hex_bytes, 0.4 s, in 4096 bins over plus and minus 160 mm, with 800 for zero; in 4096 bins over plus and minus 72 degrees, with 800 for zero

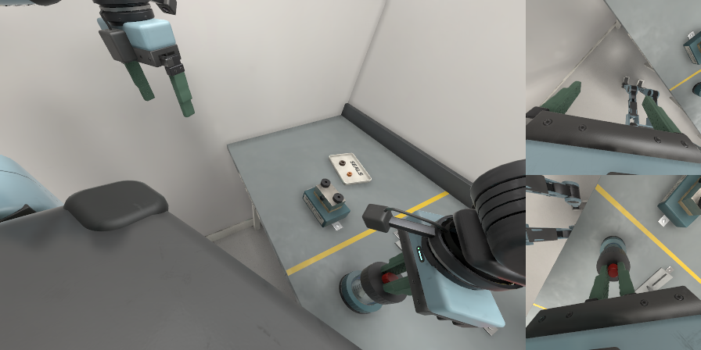R 210 325 60, 0 100 0, 28 0 96, 16. L -189 163 336, 0 100 0, 85 0 -53, 110. Base. Camera 1291, 0 75 66, 100 0 0

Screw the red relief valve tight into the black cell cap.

8018008007FB7F8DB1F06800800800800800800000800800800
